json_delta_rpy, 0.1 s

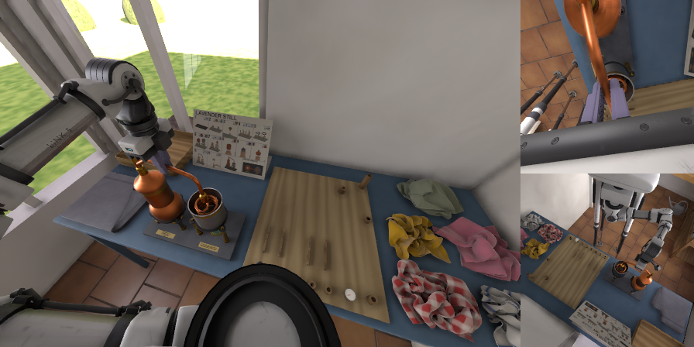R 583 272 359, 0 1 -100, 97 -24 0, 11. Base. Camera 250 2 702, 68 2 -74, 3 -100 0

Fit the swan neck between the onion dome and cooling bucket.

{"arm": {"grip": 0.00}}
